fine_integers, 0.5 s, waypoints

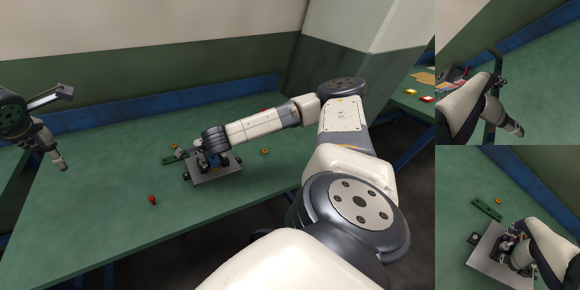R 467 -347 69, 3 -1 -100, 92 -40 3, 30, tips 15 25 124, 24 70 126, 7 69 125, -10 41 60, -22 40 54. L 625 -2 253, 0 0 -100, -100 0 0, 96, tips 15 12 123, 21 -106 124, 4 -106 125, -13 -107 122, -28 -104 102. Base. Head -46 43. Camera 107 -59 582, 51 -53 -68, -72 -69 0
46705,-34704,6914,26025,17091,269,2963,1522,2491,12388,2380,6968,12555,653,6940,12510,-990,4137,6006,-2190,4015,5429,62480,-207,25265,22219,-22204,1,9600,1510,1199,12309,2107,-10568,12423,400,-10622,12529,-1252,-10687,12156,-2813,-10439,10221,0,0,0,-8034,7517

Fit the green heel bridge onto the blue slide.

47495,-34503,13025,26020,17085,269,4118,1514,1882,12465,2378,7470,12555,653,7434,12510,-983,4079,6629,-2138,3937,5834,62492,-213,25257,22220,-22204,-1,9600,1510,1199,12309,2107,-10568,12423,400,-10622,12529,-1252,-10687,12155,-2813,-10439,10220,2,-2,1,-8026,7507
